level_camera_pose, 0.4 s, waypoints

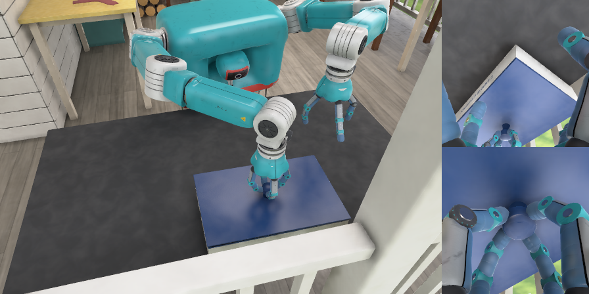R 95 608 499, 0 100 1, 20 1 -98, 23, tips 0 -17 122, 23 0 122, 0 19 121, -14 0 122. L 266 530 666, 0 100 0, 99 0 10, 100, tips 0 57 123, 96 0 108, 0 -56 123, -92 0 112. Base. Camera 719, -2 69 73, 100 3 0
R524652375500600501520501402023t500500500i500500500m500500500r500500500 L566633416500600500599500510100t500500500i500500500m500500500r500500500 B500500500

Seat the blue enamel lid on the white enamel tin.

R525652374501600501520500402008t500527481i459502466m500461465r536503471 L566632417500600500599500511100t500499500r496500497
